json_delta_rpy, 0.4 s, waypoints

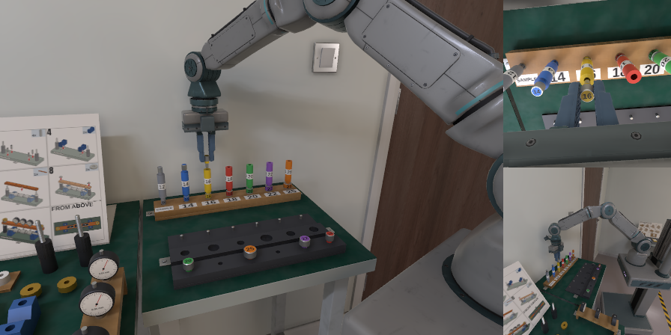R 687 125 140, 0 0 -100, -30 -95 0, 14. Base. Camera 12 471 392, 76 -55 -35, -59 -81 1

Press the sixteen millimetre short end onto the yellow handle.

{"arm": {"position": {"x": 0.1, "y": 0.2, "z": -12.9}, "grip": 0.00}}
